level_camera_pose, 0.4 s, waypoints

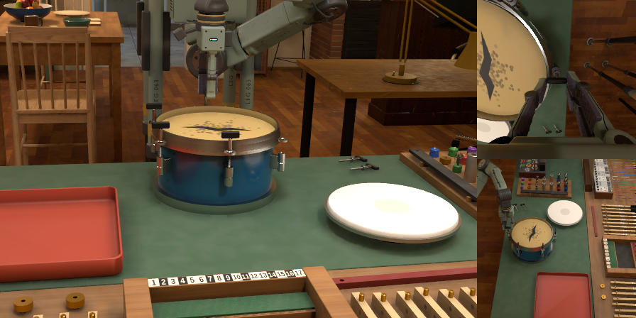R -53 359 1511, 0 100 0, -19 0 98, 35. Base. Camera 554, 1 33 94, 100 -4 0
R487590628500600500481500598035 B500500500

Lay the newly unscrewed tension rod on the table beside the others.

R488575627500600500486500599030
